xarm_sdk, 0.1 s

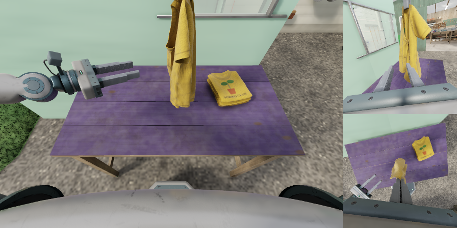R 540 -35 522, 2 0 -100, -33 -94 -1, 2. L 516 134 310, 51 -84 -20, -86 -52 1, 45. Base. Head 0 58. Camera 124 2 652, 53 0 -85, 0 -100 0
right.set_servo_cartesian([539.9, -34.7, 521.6, -179.4, -1.3, -19.5])
right.set_gripper_position(16)
left.set_servo_cartesian([516.0, 134.4, 309.8, 178.4, -78.6, -57.3])
left.set_gripper_position(302)
base.move(0.0, 0.0, 0.0)
head.move(0.0, 57.9)

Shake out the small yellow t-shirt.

right.set_servo_cartesian([544.6, -33.4, 520.8, -179.7, -0.8, -28.0])
right.set_gripper_position(0)
left.set_servo_cartesian([517.7, 131.2, 307.7, 179.4, -78.2, -54.7])
base.move(0.0, -0.1, 0.0)
